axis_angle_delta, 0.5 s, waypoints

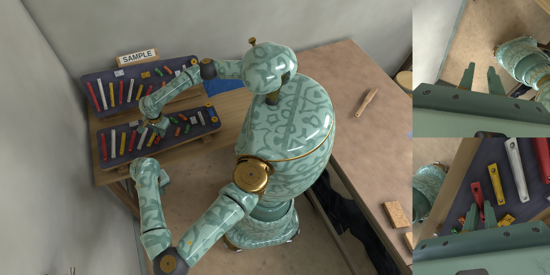R 540 21 97, 1 1 -100, 100 -6 0, 13. L 389 310 172, 0 0 -100, -57 -82 0, 27. Base. Camera 49 573 1120, 23 -49 -84, -93 -35 -5

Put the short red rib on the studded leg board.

right position: 0.0 0.0 -2.6; rotation: -0.99 0.10 -0.08 0.4; gripper: 0.0
left position: 0.0 0.0 0.0
base: 0.0 0.0 0.0
